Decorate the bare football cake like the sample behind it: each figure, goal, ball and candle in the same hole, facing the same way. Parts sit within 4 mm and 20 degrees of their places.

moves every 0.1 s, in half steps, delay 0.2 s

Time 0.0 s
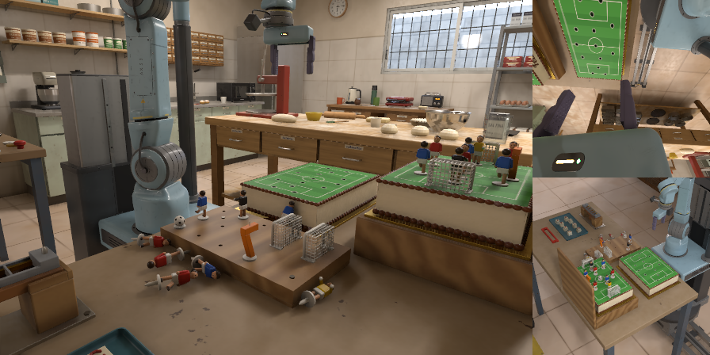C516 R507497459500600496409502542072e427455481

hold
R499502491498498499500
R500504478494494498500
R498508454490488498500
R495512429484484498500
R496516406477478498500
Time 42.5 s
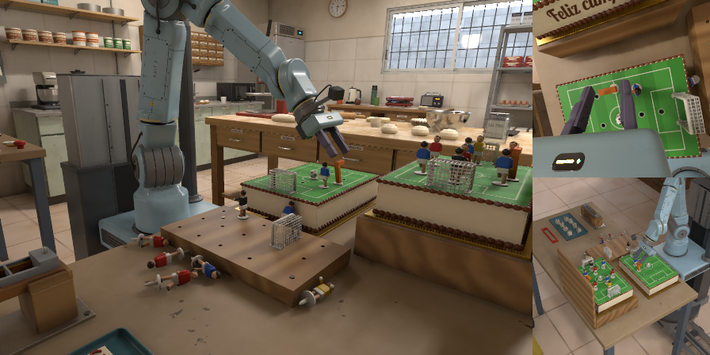C516 R538539430543578454426502433039e446457465

R499514425512562513497
R490514425506564511500
R482516431500564511496e551528457
R470514439494564510500e546526469
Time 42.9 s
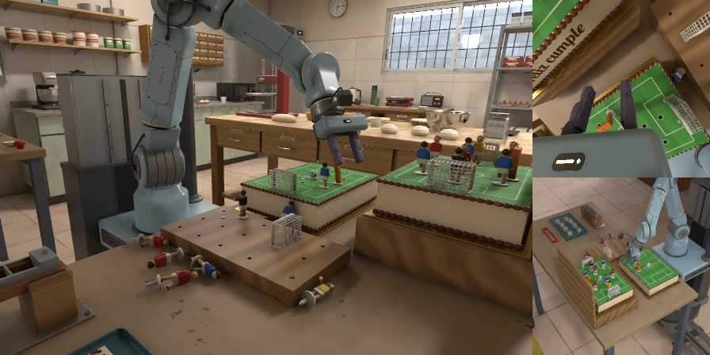C516 R537541414514585449404500473036e457462452

R461514444490566509500e542524480
R452510453484564509500e538518491
R441510458477562508500e533514498
R436512465474558507500e527512502
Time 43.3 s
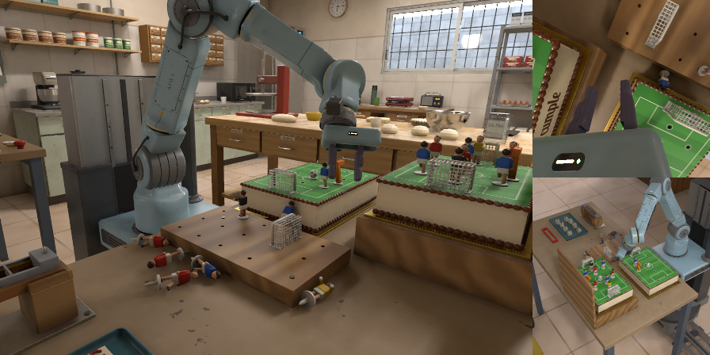C516 R530544403486582445402493516035e465467448

R432512470472554506500e523510500
R437514474474544505500
R447516477477532504500
R465516484486518503500
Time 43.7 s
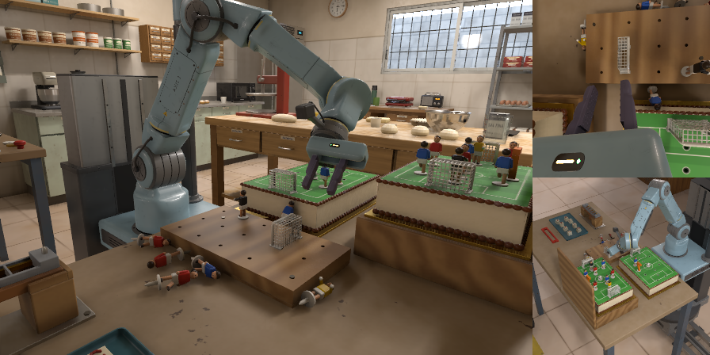C516 R515547395455569443419497559035e472470447

R480512490493510502500
R491506495
hold
R500500500
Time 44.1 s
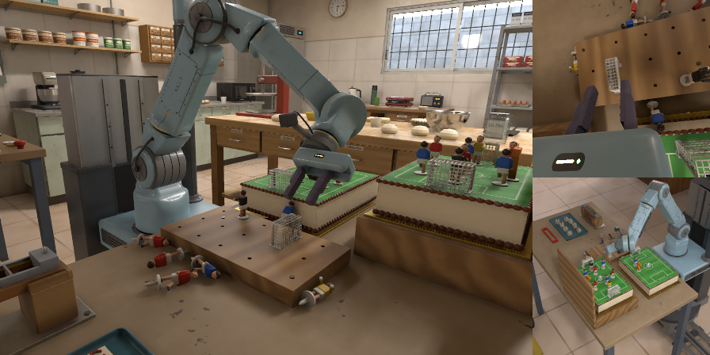C516 R510550392449564443426500567035e473471447

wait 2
R495506496
R489516489500498500500
R484526481
R480532475
R481532478
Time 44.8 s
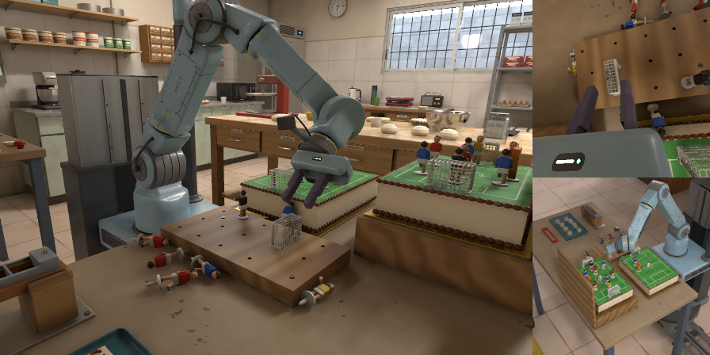C516 R509551391449564442425500566035e473471446

R485526483
R491518490
R496510494502500501493
R502504494
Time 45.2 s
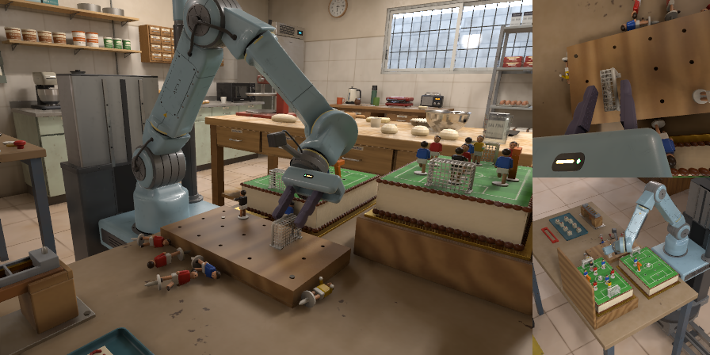C516 R504558386449564442425500566035e474473442

R507502492500500500493
R507500494
R503498499500498500491
R500498500
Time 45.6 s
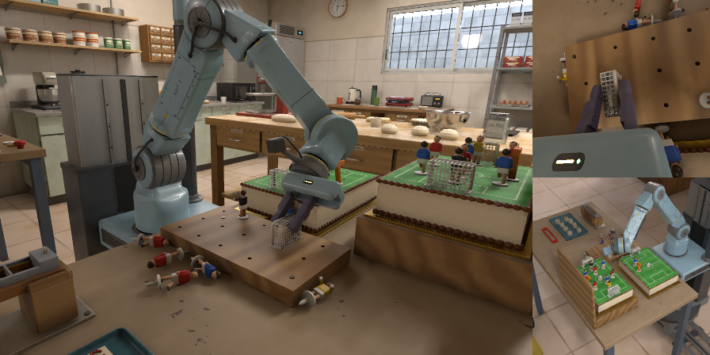C516 R505559385449564443425499566024e474474441

hold
hold
R500500500500500500492
R500496500
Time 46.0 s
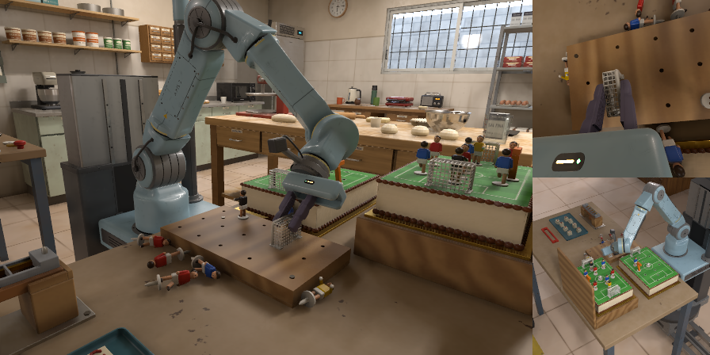C516 R505559385450564442424499565021e474473441

R500490500
R500482500
R500474500e486492503
R501466503
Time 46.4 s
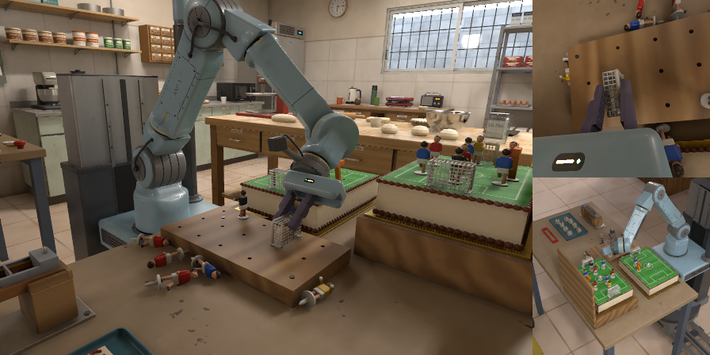C516 R505558385450564442424499565020e473473442

R500458504
R504444512
R509432521
R520420538505494498500
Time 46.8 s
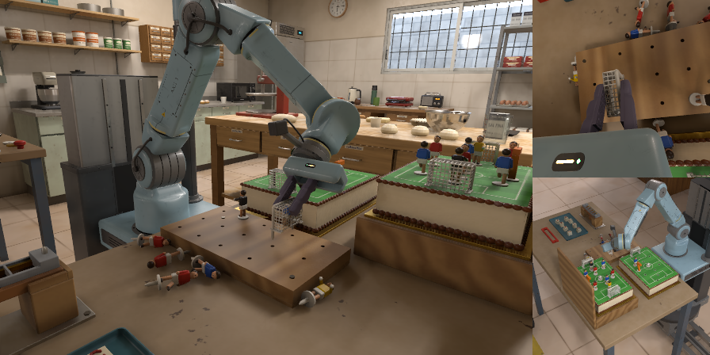C516 R505549386450564442424499565020e470470445

R527414553510484497500
R533418569517470496500
R542432579521460495500
R548448587522450493500
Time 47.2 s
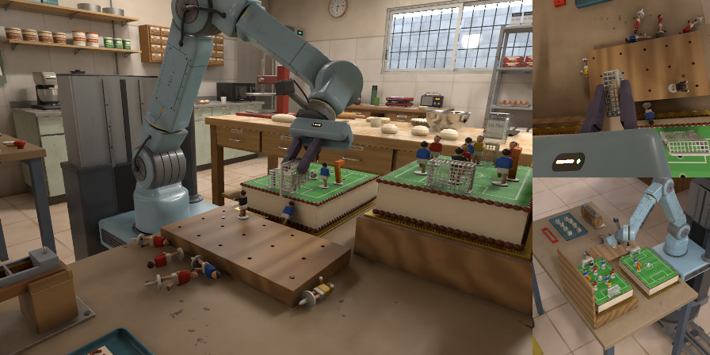C516 R510532395456568442419498558020e462463455

R551460595521440491500
R550472597516436491500
R550484597510438491500
R554496598505436491500
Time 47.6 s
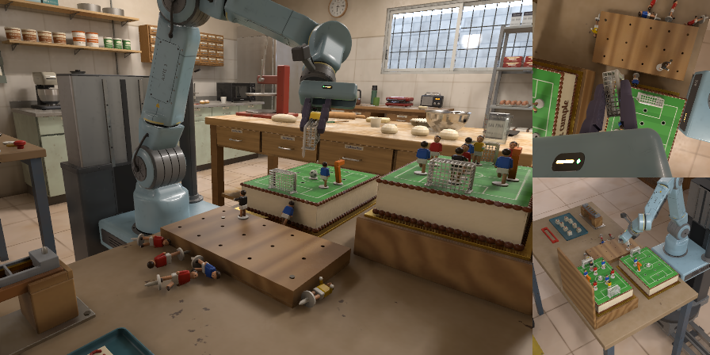C516 R521521415484579441402496521020e452458466

R554502598500434489500
R554512598494434489500
R552520599487436489500
R552530597483438489500
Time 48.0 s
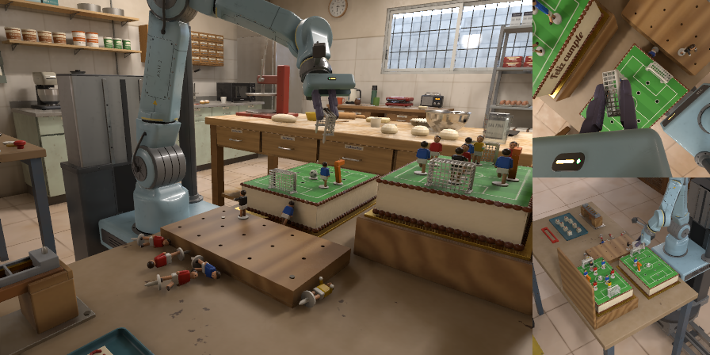C516 R532520436518580443404502473020e445456475

R550540592481444488500
R546554586481456488500
R540566580484466492500e554510476
R529566558491480496500
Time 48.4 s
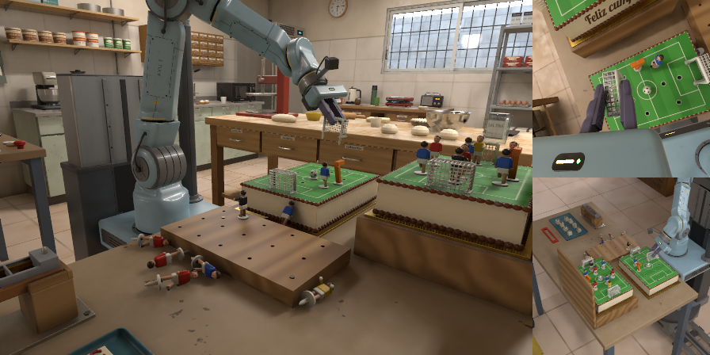C516 R543527457549570447425503434020e447456476

R519560540495490496500
R510542523
R505526510500500500500
hold
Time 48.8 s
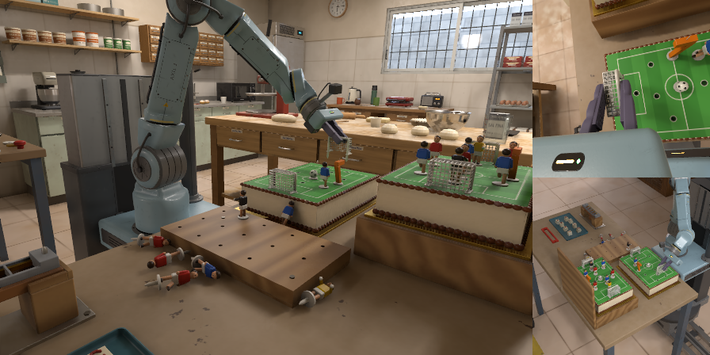C516 R549540469558564450434500424020e458459472

hold
hold
hold
hold
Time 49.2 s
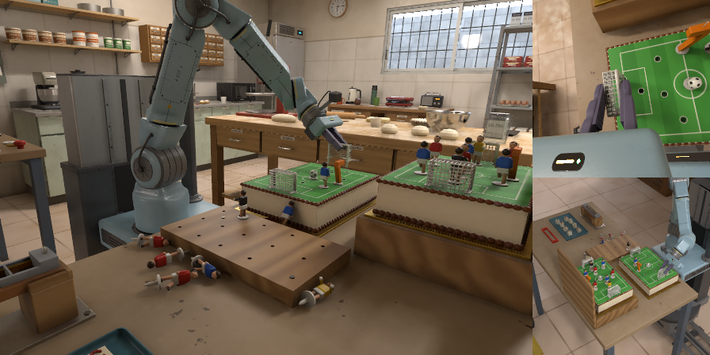C516 R549542469558564450434500425020e460459472

R501502498
R501506498
R501510498499498502500
R500508500
R500508500
R500510500
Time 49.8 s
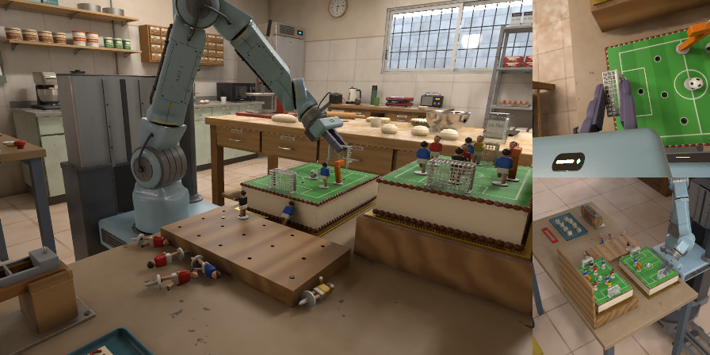C516 R550544469557565450435499424020e461460471

R500512500
R500512500
R500512500
R501512498
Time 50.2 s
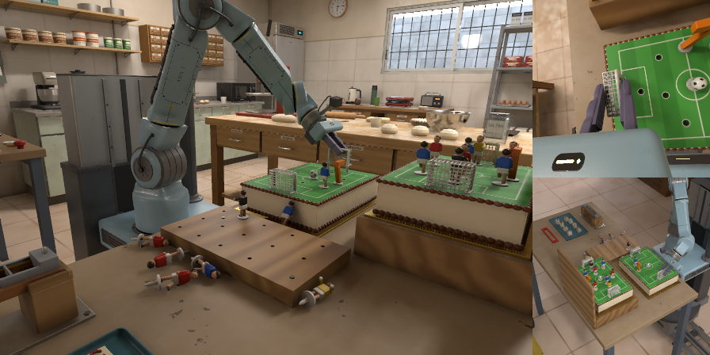C516 R550546469558565450435500424020e462460471

R498512499
R498510499
R500510500
R501510498
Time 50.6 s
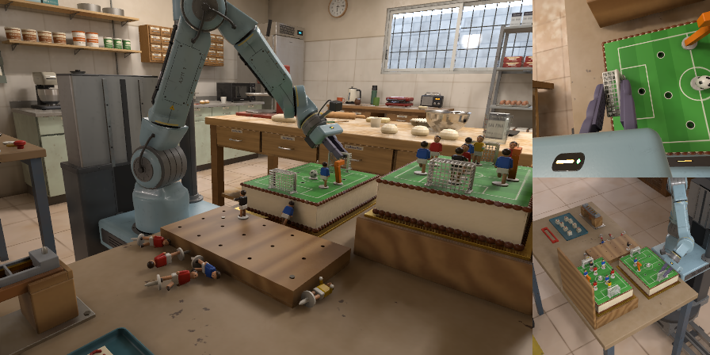C516 R550548469558565450435500424020e464461470

hold
hold
R501504498
hold
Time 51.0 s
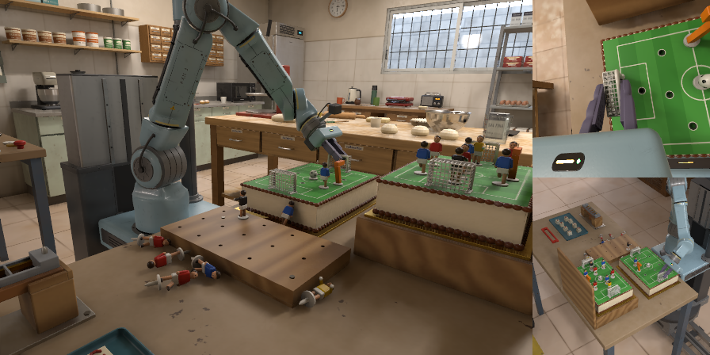C516 R550550469558565450435500424020e465461470

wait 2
R499502497499500502510
R499500497499500502511
R496500494
R496498494
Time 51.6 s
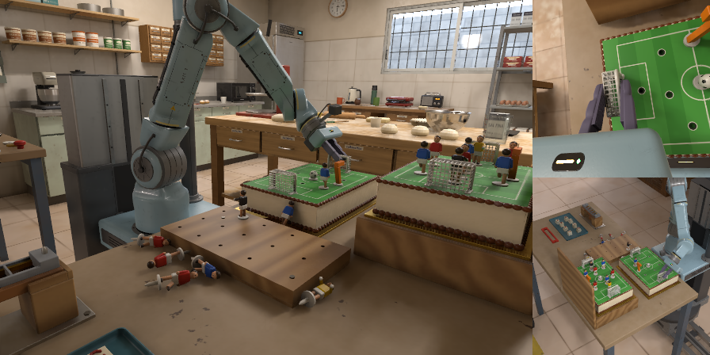C516 R549550468557565450435499424029e465462470

R494494498
R494486504
R490472509
R487460510
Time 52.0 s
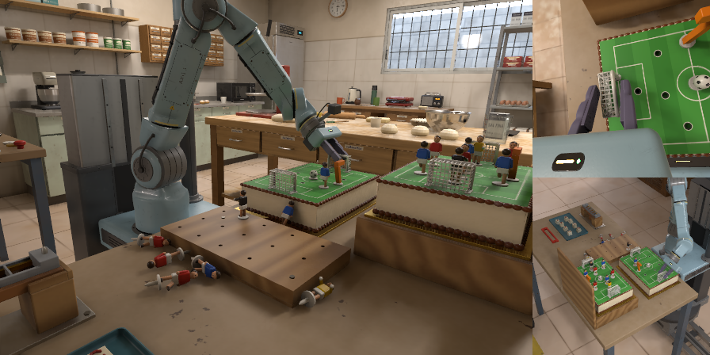C516 R548549468557565450435499424032e463461470

R487454512
R489452511
R493460508
R494474504
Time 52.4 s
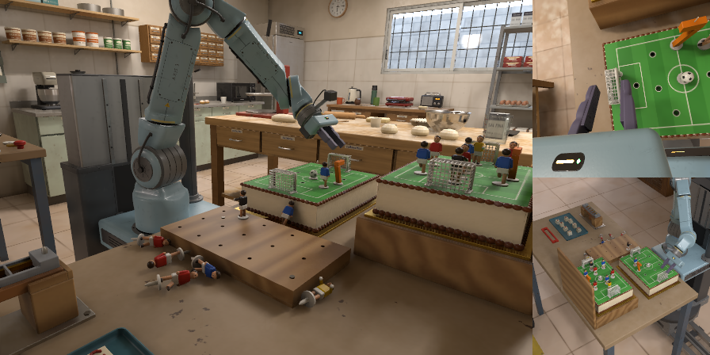C516 R546539470557565450435499424032e454458475

R497486501
R500496500
hold
hold
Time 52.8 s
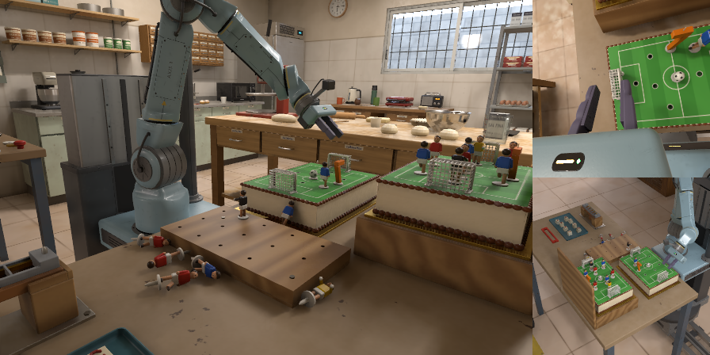C516 R545535471557565450435499424032e451457476

B500499500
B500491500
B500477500
B500462500
B500452499
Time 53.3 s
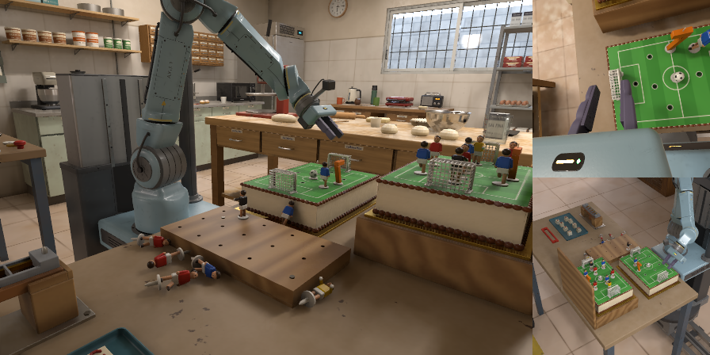C516 R544536469557565450435499424032e448457473

B500449499
B500454500
B500465500
B500481500
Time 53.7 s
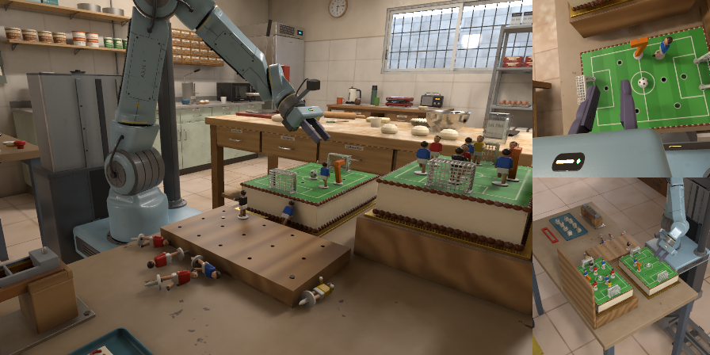C516 R530535453557565450435499424032e435457457

hold
hold
hold
hold
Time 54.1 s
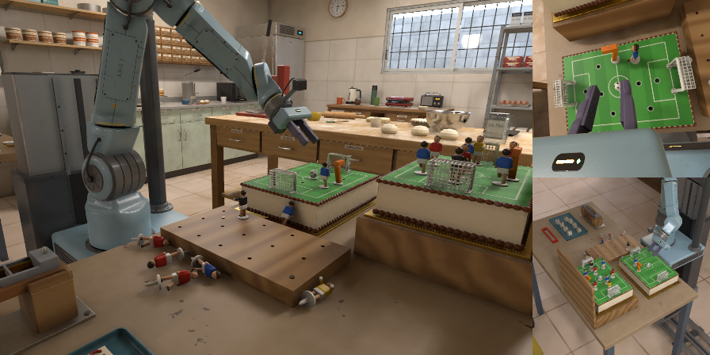C516 R525536448557565450435499424032e431457453

hold
R505496493501498498500
R511492483503496497500
R521490463507494494500
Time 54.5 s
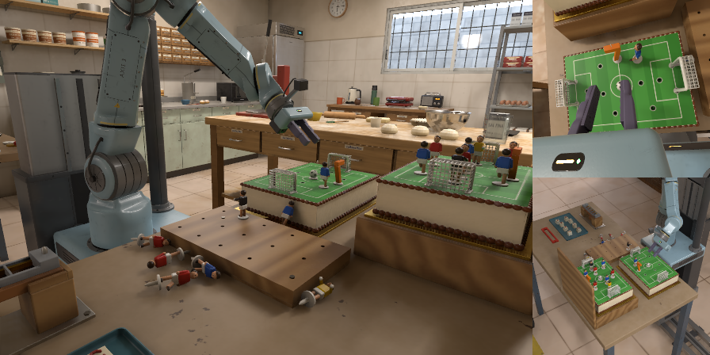C516 R526535448557565450435499424032e431457453

R532490446509490488500
R545490423510486485500
R550490410510482485500
R547492407509482487500
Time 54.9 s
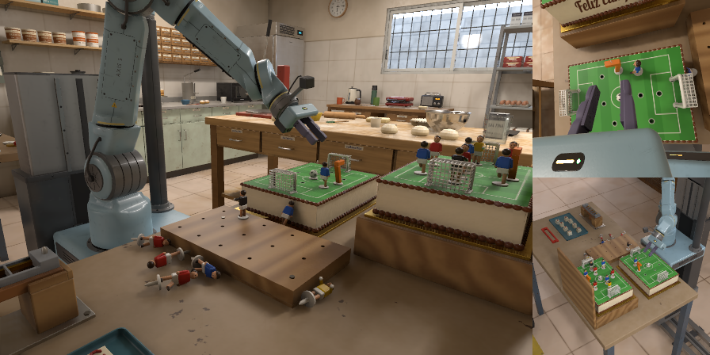C516 R531533439564564457440507421032e430457450

R539494414509482488500
R533494414508480490496
R528496406505478493500
R520496403503478497493
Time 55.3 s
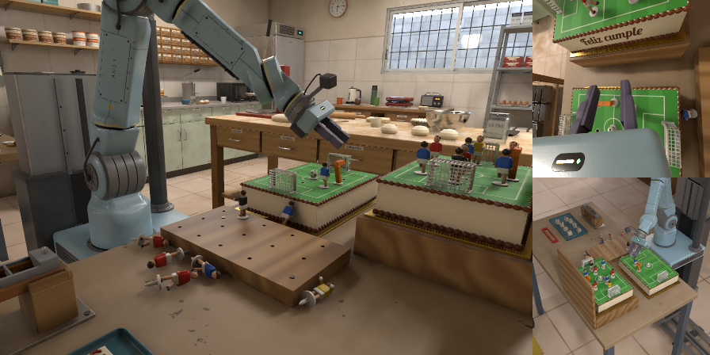C516 R541532419575559471452518414032e434459441

R514496396503476499500
R503498392502474505496
R487504388502474511500
R474510396501474515500
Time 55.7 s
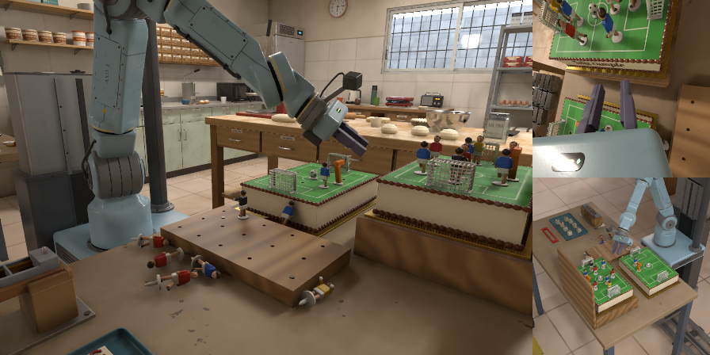C516 R544531397580559486468522408022e435463426

R457520394502478522500
R448528403504480527500
R441538413506484530500
R435552417507488533497e513534445
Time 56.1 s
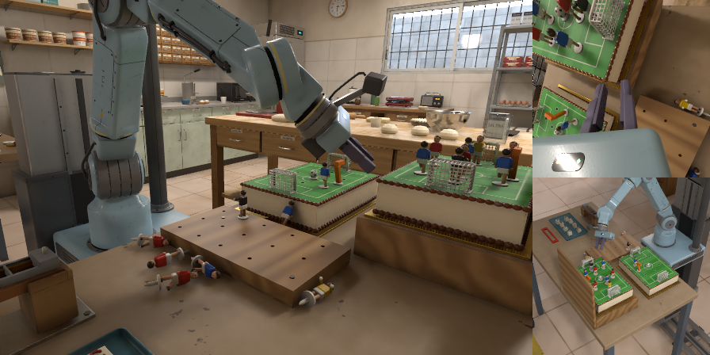C516 R537534374572570501482519404020e439468416

R440562434507490531500
R444570444508494529500
R459568461507496522500
R475558475502498516500
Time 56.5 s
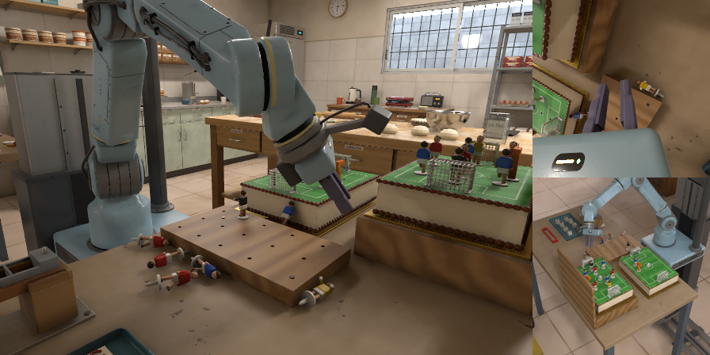C516 R523546357553584511486521403017e442476404

R490540488501500509500
R497524497
R500510500
hold
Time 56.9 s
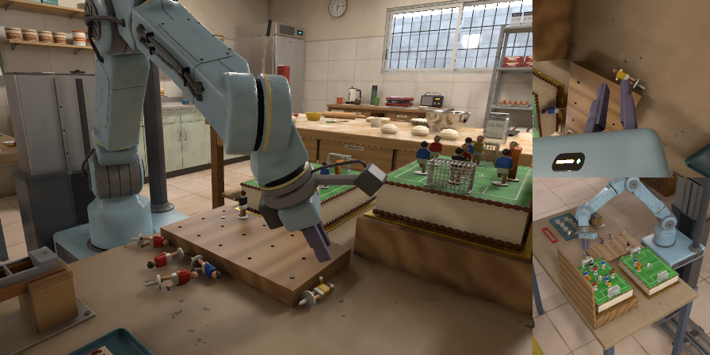C516 R519557352545589513485522404017e445480400

hold
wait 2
R504508501
R508520501502500501500
R513534501501502503500
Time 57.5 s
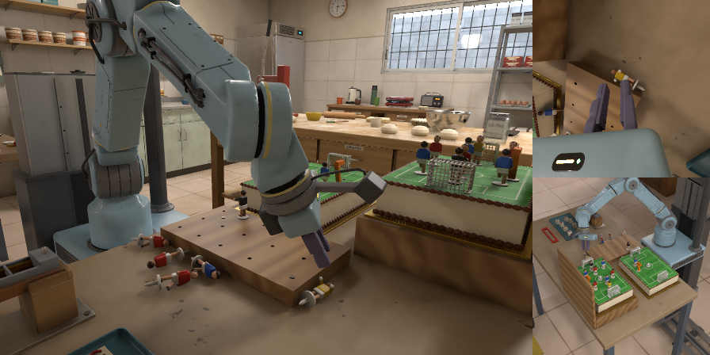C516 R519558352545588513485522404017e445480400

R516544502
R516542504
R514532503
R507520503
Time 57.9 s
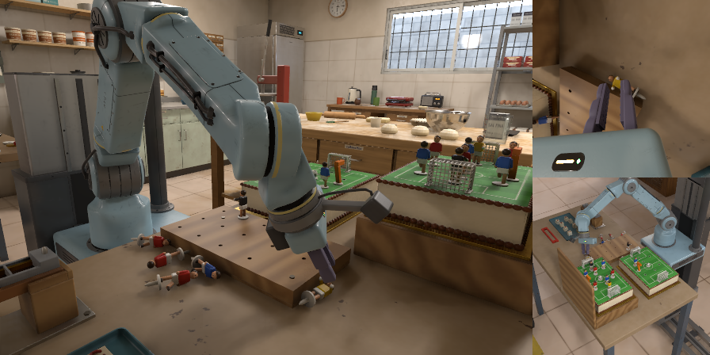C516 R522566353544589513484522404017e449484398

R503512503500500500492
R502504507
R503500510500500500483
R502498507
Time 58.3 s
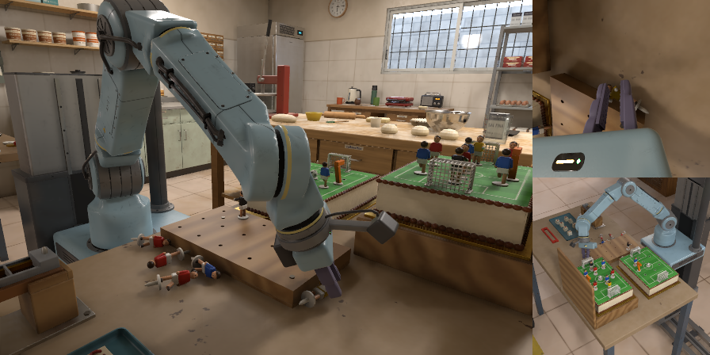C516 R523570354544589513484522404014e450485397

hold
hold
hold
R502498501
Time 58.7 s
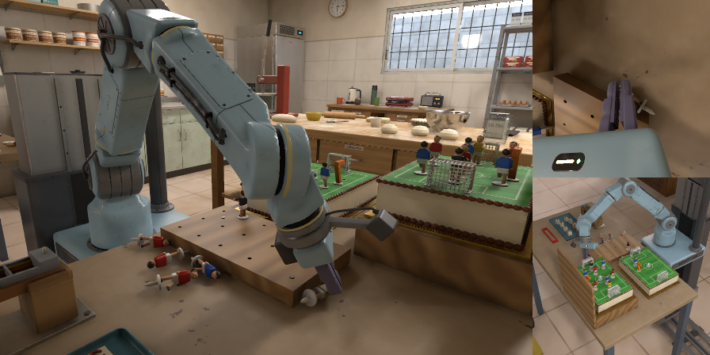C516 R523569355544589513484522404003e450484398

R503490499
R503478499
R500466500500498500500
R495454513500490500500
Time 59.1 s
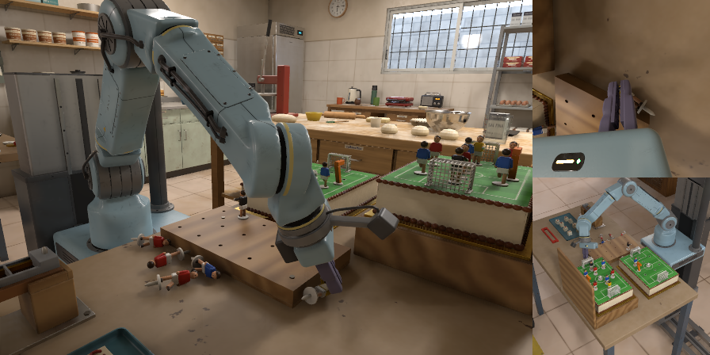C516 R524568355544589513484522404003e450483399

R487450527500480500500e475476514
R473458548500470500500
R464478561502464501500
R466500560502464501500
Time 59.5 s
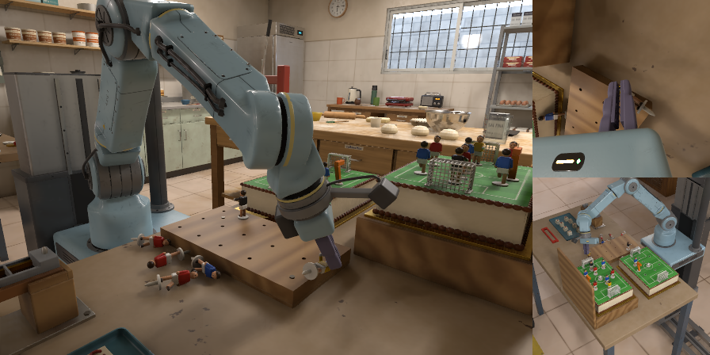C516 R523559358543589516492522403003e447480401

R473518548500470500500
R485526528500482500500
R493524512
R497518503502498501500
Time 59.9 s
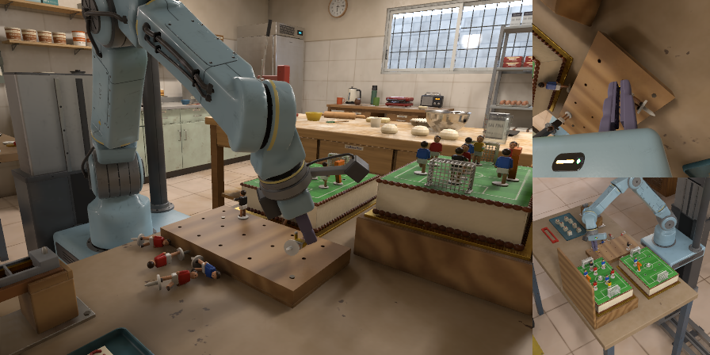C516 R515559370537589527518522404003e442476404

R498512499
hold
hold
R501502498500500500510
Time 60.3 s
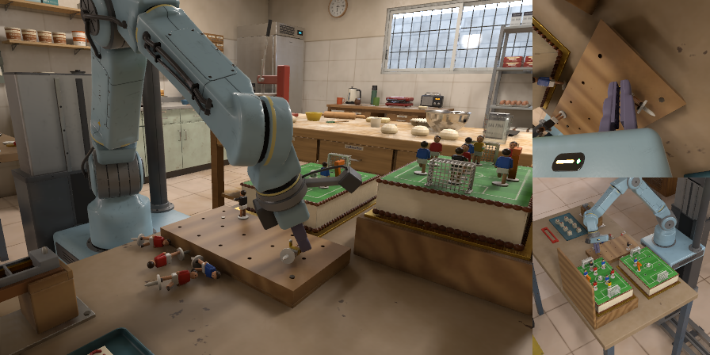C516 R515562371536589528519523405003e442476403

R501502498500500500511
R502504494
R503500493
R500494494
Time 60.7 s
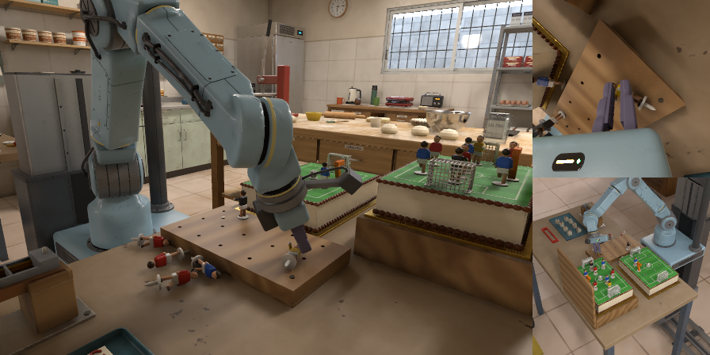C516 R515562371536589529519523405017e442477402

R497486497
R495474496
R493464495498500499500
R493462495491496501500
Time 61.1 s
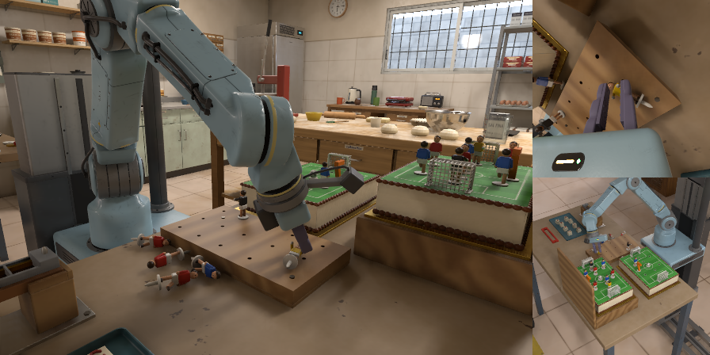C516 R515560370536589529519523405017e442476403

R494466498484490507500
R500476504474484511500
R503486510465476514503
R506494513456470520500
